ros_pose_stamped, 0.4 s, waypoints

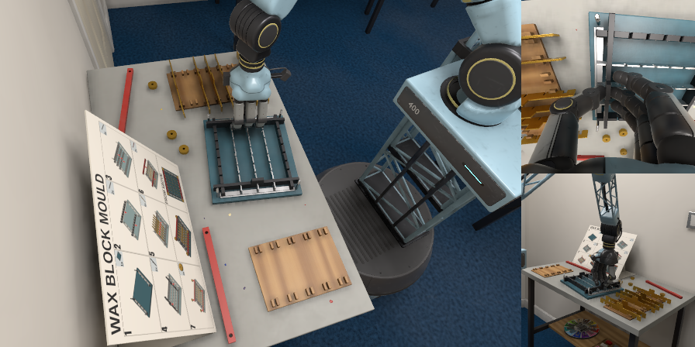R 507 -289 861, 2 5 -100, 30 95 5, 2, tips 0 -14 176, 30 16 178, 0 11 177, -30 17 178. Camera 836 243 1610, -32 -40 -86, -88 46 11
pose: {position: {x: 0.5072, y: -0.2891, z: 0.8606}, orientation: {x: 0.154, y: 0.988, z: 0.026, w: 0.005}}
gripper: {position: 0.0025}
thumb: {thumb_x: 0.0000, thumb_y: -0.0143, thumb_z: 0.1760}
index: {index_x: 0.0303, index_y: 0.0164, index_z: 0.1780}
middle: {middle_x: 0.0000, middle_y: 0.0115, middle_z: 0.1773}
ring: {ring_x: -0.0303, ring_y: 0.0167, ring_z: 0.1778}

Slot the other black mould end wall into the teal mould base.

pose: {position: {x: 0.5069, y: -0.2888, z: 0.8584}, orientation: {x: 0.154, y: 0.988, z: 0.028, w: 0.005}}
gripper: {position: 0.0117}
thumb: {thumb_x: 0.0000, thumb_y: -0.0246, thumb_z: 0.1755}
index: {index_x: 0.0303, index_y: 0.0169, index_z: 0.1782}
middle: {middle_x: 0.0000, middle_y: 0.0141, middle_z: 0.1755}
ring: {ring_x: -0.0303, ring_y: 0.0165, ring_z: 0.1771}
